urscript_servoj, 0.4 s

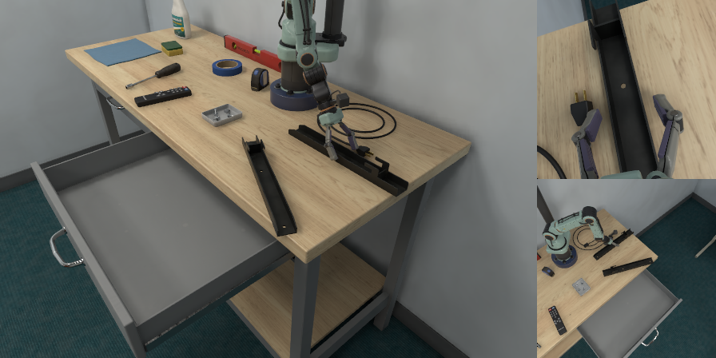R joints 4 50 13 133 -16 -29 132, 338 133 907, 42 41 -81, 70 -71 0, 64. Camera 1168 29 1435, -79 -8 -60, -10 100 -1
servoj([0.0742, 0.8774, 0.2226, 2.3273, -0.2772, -0.5116, 2.3098])
rq_move(78)

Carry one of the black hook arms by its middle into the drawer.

servoj([0.0717, 0.9011, 0.2216, 2.3112, -0.2796, -0.5145, 2.2966])
